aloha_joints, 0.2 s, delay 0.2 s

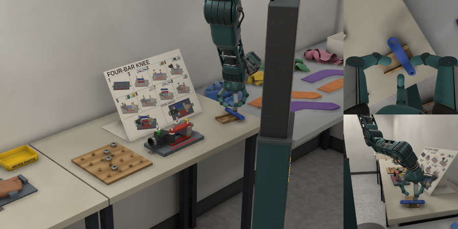R joints 97 30 57 40 -83 92, 91 -471 42, 0 0 -100, -97 24 0, 46, tips 0 -31 136, 27 16 136, -27 16 136. Torso joints 811. Base. Camera -185 1736 1052, 22 -88 -42, -97 -24 -1
[1.698, 0.516, 0.988, 0.701, -1.450, 1.614, 0.31, 0.000, -0.031, 0.136, 0.027, 0.016, 0.136, -0.027, 0.016, 0.136, 0.811, 0.000, 0.000, 0.000]

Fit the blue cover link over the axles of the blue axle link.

[1.705, 0.526, 0.906, 0.708, -1.400, 1.559, 0.31, 0.000, -0.032, 0.137, 0.027, 0.016, 0.136, -0.027, 0.016, 0.136, 0.811, 0.000, 0.000, 0.000]
